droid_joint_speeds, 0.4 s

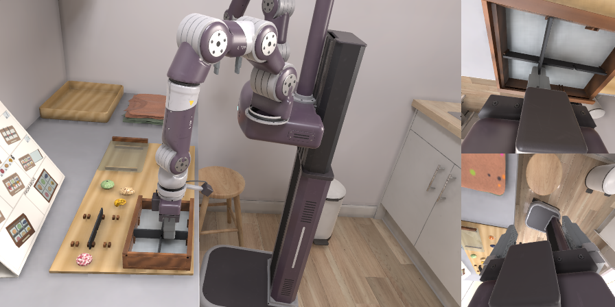R joints 47 4 17 131 0 29 8, 236 -378 1076, 0 0 -100, -83 -56 0, 94. L joints 51 45 30 99 -3 6 -39, 272 457 859, 0 1 -100, 16 -99 -1, 3. Torso joints 802. Base. Camera 118 1144 1488, 3 -88 -47, -99 -10 12

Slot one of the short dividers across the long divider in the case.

[0.00, 0.00, 0.00, 0.00, 0.00, 0.00, 0.00, 0.00, 0.00, 0.07, 0.02, -0.05, -0.02, -0.03, 0.02, 1.00, 0.000, 0.000, 0.000, 0.000]
